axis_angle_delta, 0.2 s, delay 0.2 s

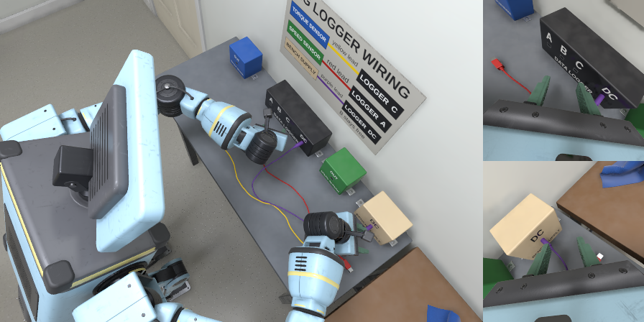R 666 -421 888, 58 -44 -69, -62 -79 -1, 51. L 668 23 887, 60 42 -68, 58 -82 1, 52. Base. Camera 277 -370 1836, 22 34 -91, 83 -55 0

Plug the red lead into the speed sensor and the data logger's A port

right position: -2.5 -1.2 0.1; rotation: 0.02 0.03 -1.00 17.6
left position: -2.5 7.0 0.1; rotation: -0.02 0.03 1.00 17.0
base: 0.0 0.0 0.0
